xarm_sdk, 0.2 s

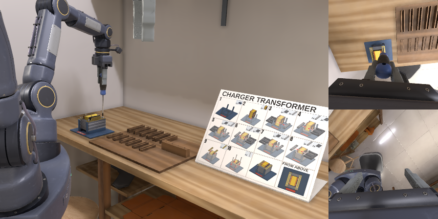R 346 -279 481, 0 0 -100, 0 -100 0, 110. L 285 609 245, -3 -1 -100, 41 -91 0, 31. Base. Camera 260 -889 493, 20 95 -25, 98 -20 3
right.set_servo_cartesian([346.0, -278.5, 481.5, 180.0, 0.1, 0.0])
right.set_gripper_position(850)
left.set_servo_cartesian([285.5, 609.1, 244.9, -179.9, 1.8, 23.9])
left.set_gripper_position(242)
base.move(0.0, 0.0, 0.0)

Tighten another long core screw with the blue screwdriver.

right.set_servo_cartesian([346.1, -278.6, 481.4, 180.0, 0.0, 0.0])
left.set_servo_cartesian([286.0, 607.9, 245.9, -179.8, 1.8, 53.4])
left.set_gripper_position(171)
